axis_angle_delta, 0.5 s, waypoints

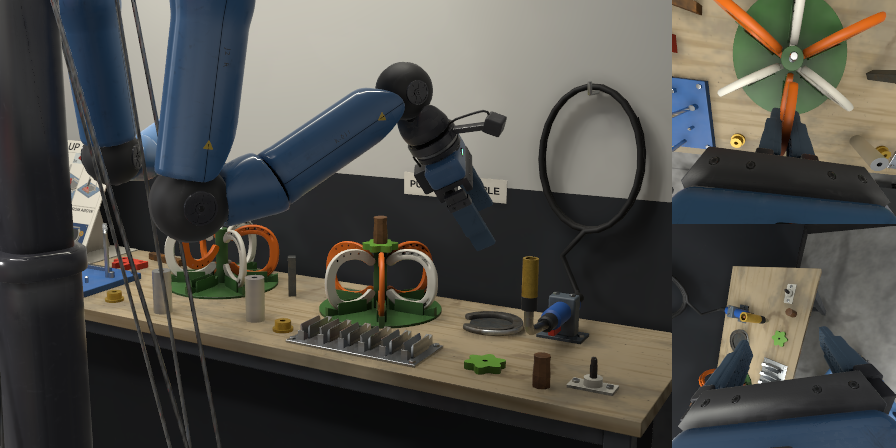R 420 -300 270, 55 -14 -83, -68 -66 -33, 94. L 411 457 132, 9 6 -99, 28 -96 -3, 13. Base. Camera -567 -1189 544, 62 76 -21, 77 -63 -1

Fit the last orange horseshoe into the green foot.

right position: -0.1 -0.1 0.0; rotation: 0.65 -0.74 -0.14 0.1
left position: 0.2 0.1 -0.4; rotation: -0.52 0.22 0.83 4.4; gripper: 0.0
base: 0.0 0.0 0.0
